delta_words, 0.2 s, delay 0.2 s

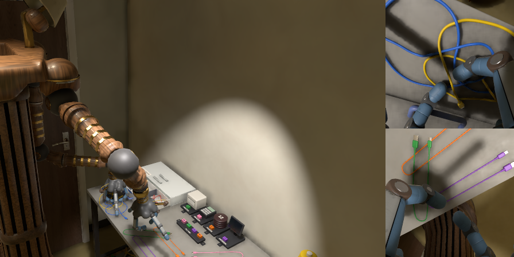R -157 1128 1378, 14 98 15, -66 20 -72, 23, tips 0 -21 163, 146 0 158, 0 21 163, -146 0 157. L -400 1268 1763, 7 100 2, -97 8 -22, 20, tips 0 20 163, 145 0 158, 0 -20 163, -145 0 159. Base. Camera 1277, 2 38 92, 100 -6 0

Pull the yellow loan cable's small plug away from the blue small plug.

R right 0 close 1t500500500i500500500m500500500r500500500 L right 0 close 14t500492500i501500499m500508500r499500500 B500500500
